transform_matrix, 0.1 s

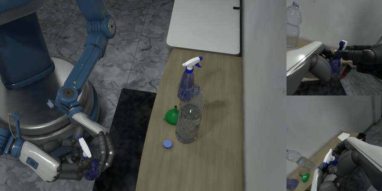R 703 -31 196, 4 89 -46, 99 -8 -7, 43, tips 22 36 175, 33 99 177, 9 101 177, -14 58 83, -30 58 75. L 717 -27 118, 72 -54 -44, -67 -71 -23, 66, tips 21 -21 177, 30 -107 178, 6 -110 178, -17 -105 172, -39 -106 155. Camera 1229 -154 1151, -51 35 -79, 57 82 0
right matrix: 0.098 0.994 0.044 0.703 0.452 -0.084 0.888 -0.031 0.887 -0.067 -0.457 0.196; gripper: 0.043; thumb: 0.022 0.036 0.175; index: 0.033 0.099 0.177; middle: 0.009 0.101 0.177; ring: -0.014 0.058 0.083; little: -0.030 0.058 0.075
left matrix: 0.191 -0.666 0.721 0.717 -0.457 -0.710 -0.536 -0.027 0.869 -0.227 -0.440 0.118; gripper: 0.066; thumb: 0.021 -0.021 0.177; index: 0.030 -0.107 0.178; middle: 0.006 -0.110 0.178; ring: -0.017 -0.105 0.172; little: -0.039 -0.106 0.155

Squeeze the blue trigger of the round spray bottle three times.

right matrix: 0.099 0.994 0.046 0.705 0.452 -0.086 0.888 -0.032 0.886 -0.067 -0.458 0.196; gripper: 0.026; thumb: 0.023 0.055 0.171; index: 0.032 0.090 0.175; middle: 0.009 0.090 0.174; ring: -0.015 0.060 0.080; little: -0.030 0.058 0.073
left matrix: 0.191 -0.667 0.720 0.716 -0.456 -0.710 -0.536 -0.027 0.869 -0.226 -0.440 0.119; gripper: 0.050; thumb: 0.023 -0.062 0.168; index: 0.029 -0.086 0.174; middle: 0.006 -0.097 0.174; ring: -0.017 -0.100 0.171
